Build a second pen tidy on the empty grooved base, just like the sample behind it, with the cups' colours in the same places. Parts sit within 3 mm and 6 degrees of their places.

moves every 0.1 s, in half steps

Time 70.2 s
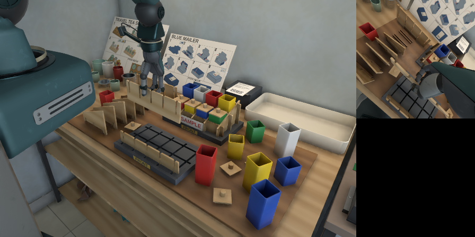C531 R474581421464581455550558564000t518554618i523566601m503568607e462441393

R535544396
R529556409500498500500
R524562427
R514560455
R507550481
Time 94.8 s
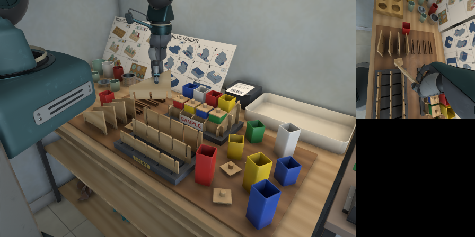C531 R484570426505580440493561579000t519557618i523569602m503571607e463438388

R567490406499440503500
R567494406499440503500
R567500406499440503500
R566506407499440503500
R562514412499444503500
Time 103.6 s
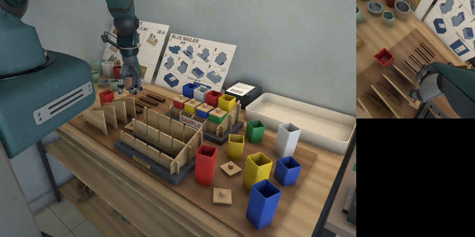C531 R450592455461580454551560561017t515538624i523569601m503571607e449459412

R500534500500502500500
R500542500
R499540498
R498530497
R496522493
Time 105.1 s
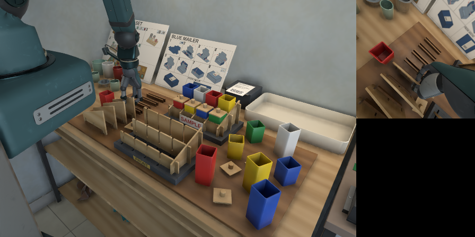C531 R449603454461580454552560561000t519556617i523569601m503572607e449466416

Rt502511493
hold
hold
R500488500500500500500t502509495
R500474500
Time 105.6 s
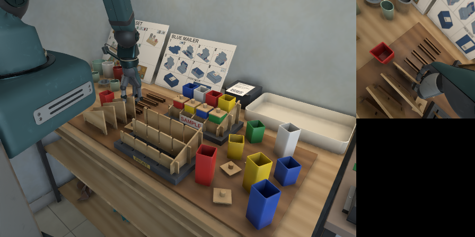C531 R449601454461580454552560561000t519557617i523569601m503572606e449466415

R500462500
R500458500
R500472500t501503498
Rt500503498
Rt500505497
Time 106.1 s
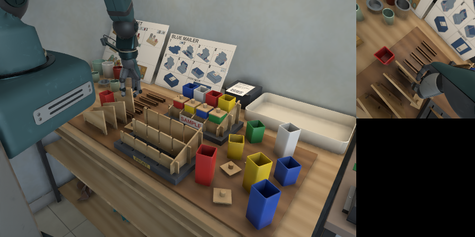C531 R449595454461580454552560561000t519557617i523570601m503571607e449460413

Rt500506496
R501496497t500508495
R504478495500496500500t500509494
R510454489500492500500
R523436473500478500500
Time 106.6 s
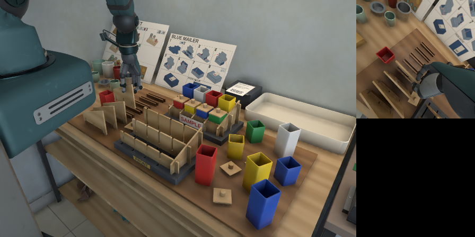C531 R451588452463580453549560563000t519557616i523570601m503571607e449456410

R540428455498462501500
R557434437498448501500
R567446427498440501500
R570458421497434502500
R572468420497432502500
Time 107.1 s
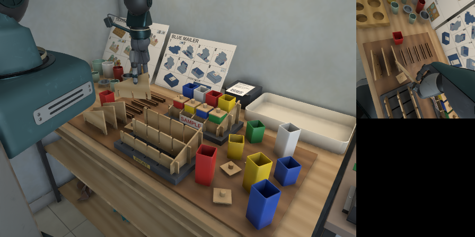C531 R467574434491579440512561578000t519557616i523570601m503572607e454442397

R572476420497434502500
R572480420498434504500
R570486421498432504500
R570492421498432504500
R570496421498434504500
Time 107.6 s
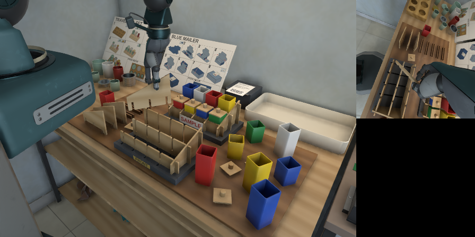C531 R487570413525579444464561570000t519557616i523570601m503572607e462436386

R570500421499434506500
R565508424501436504500
R560516432501442504500
R543526453499458503500
R523532473501476502500
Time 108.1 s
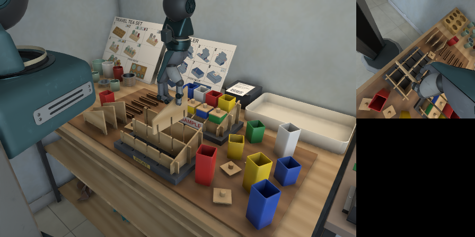C531 R503574396546580462433559545000t519557616i523570601m503572607e471436378

R506522491500490500500
R501508497
hold
hold
hold
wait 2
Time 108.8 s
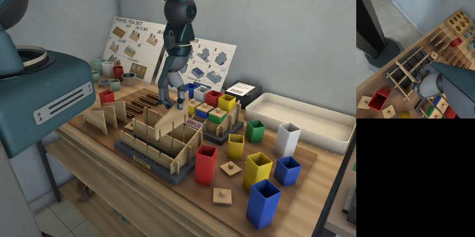C531 R503576396547580463432559543000t519557616i523570601m503572607e473437379

R498506501
R498512501500498500500
R498516501
R500516500
R500516500
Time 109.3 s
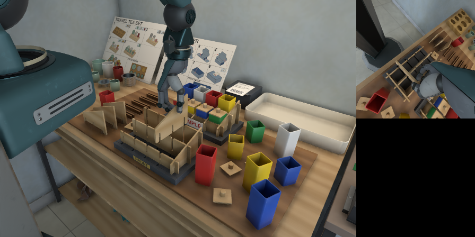C531 R503579396547580463432559543000t519557616i523570601m503572607e475439380

R500518500
R500524500
R500528500
R500530500
R500528500
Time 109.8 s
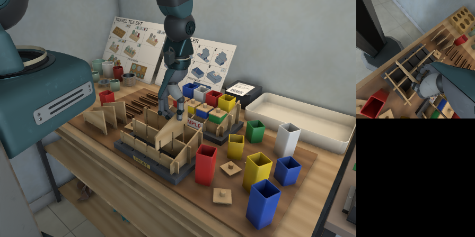C531 R503585396547580463432559543000t519557616i523570601m503572607e478444384

R499528498
R500526500
R500516500
hold
hold
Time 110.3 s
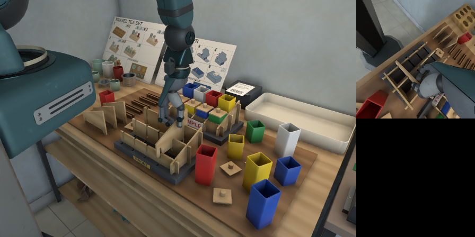C531 R503590396547580463432559543000t519557616i523570601m503572607e480447386

R500512500
R500522500
R500524500
R500518500
R499516498
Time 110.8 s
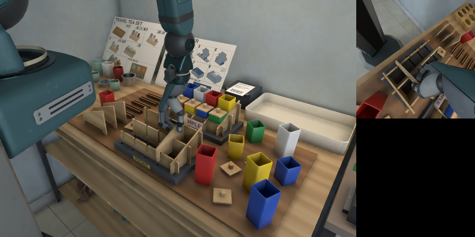C531 R503595396547580463432559543000t519557616i523570601m503572607e482451388

R500518500
R500522500
R500524500
R500520500
R501514502
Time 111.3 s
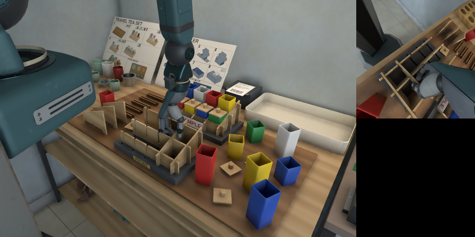C531 R503600396547580463432559543000t519557616i523570601m503572607e485456390

R501508502
hold
hold
hold
hold
hold
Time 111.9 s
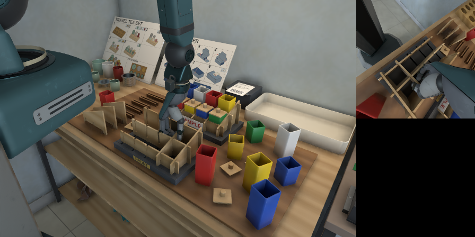C531 R503601396547580463432559543000t519557616i523570601m503571606e485456391

Rt498487506m500499500
Rm500499500
Rt499486506m500501500
Rt499493503i500501500m500501500
Rt500499500
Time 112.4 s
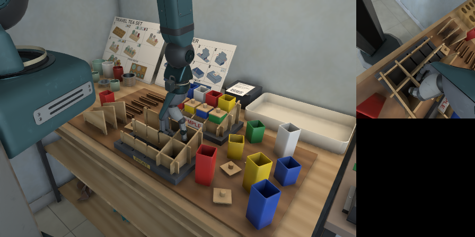C531 R503601396547580463432559543012t517543623i523569601m503571606e485457391

Rt500503499
Rt500503499
hold
Rt499500500
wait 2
R497492499
R497482502
R495464503500502500500
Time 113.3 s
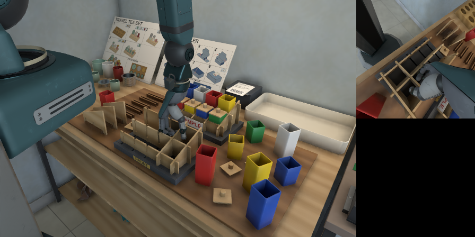C531 R503599396547580463432559543010t516545622i523570601m503572606e484455390

R493446507500506500500
R472438523499524498500
R449440543498544497500
R432454561498558497500
R426470565498564497500
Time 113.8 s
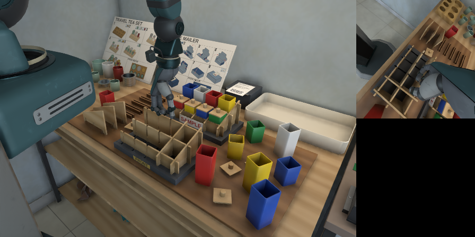C531 R493585404536579451447561559011t516545622i523570601m503572606e472444389

R424482566499566496500
R422490568499566496500
R422496568501566497500
R422500568502568496500
R422504568502568496500
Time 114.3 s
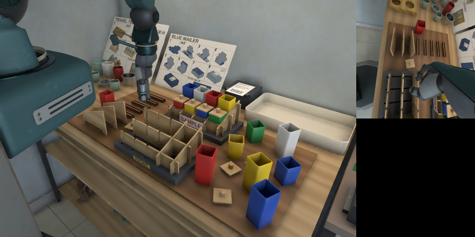C531 R471582422505578438492562578011t516545622i523570601m503572606e459444397

R422506568501568497500
R422510568502566499500
R422514568503566498500
R426520565503564498500
R431526559502558499500
